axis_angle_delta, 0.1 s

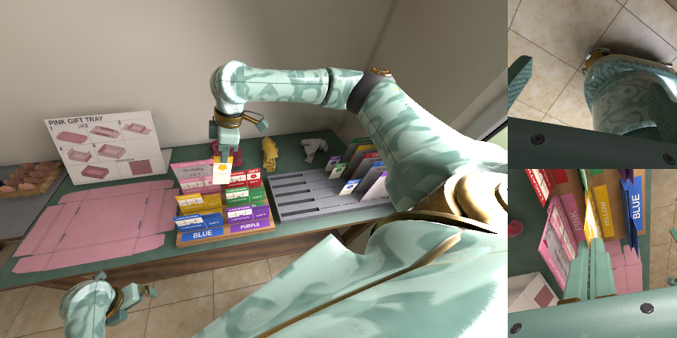R 463 -157 1086, 8 19 -98, -93 37 0, 0. L 346 264 736, 0 0 -100, 0 -100 0, 110. Base. Head -32 48. Camera 113 -42 1434, 57 -35 -74, -53 -85 0

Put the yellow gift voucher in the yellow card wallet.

right position: 1.3 3.6 -2.9; rotation: 0.65 -0.76 -0.06 0.4
left position: 0.0 0.0 0.0
base: 0.0 0.0 0.0
